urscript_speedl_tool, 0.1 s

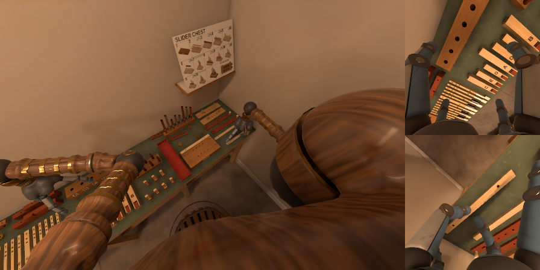R 304 908 623, 0 100 0, -60 0 80, 18, tips 0 -18 179, 146 0 157, 0 19 179, -146 0 157. L -704 736 152, 0 100 0, 91 0 42, 195, tips 0 110 179, 110 0 179, 0 -110 179, -110 0 179. Base. Head -25 56. Camera 1716, 0 83 55, 100 0 0

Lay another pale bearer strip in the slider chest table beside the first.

speedl(in_tool([-0.006, -0.005, 0.063, 0.00, 0.00, 0.00]), a=5) # right
rq_move(231) # right
set_thumb([0.000, 0.000, 0.000]) # right
set_index([0.000, 0.000, 0.000]) # right
set_middle([0.000, 0.000, 0.000]) # right
set_ring([0.000, 0.000, 0.000]) # right
speedl(in_tool([0.000, 0.000, 0.000, 0.00, 0.00, 0.00]), a=5) # left
rq_move(0) # left
set_thumb([0.000, 0.000, 0.000]) # left
set_index([0.000, 0.000, 0.000]) # left
set_middle([0.000, 0.000, 0.000]) # left
set_ring([0.000, 0.000, 0.000]) # left
set_base([0.000, 0.000, 0.00])
set_head([0.00, 0.00])
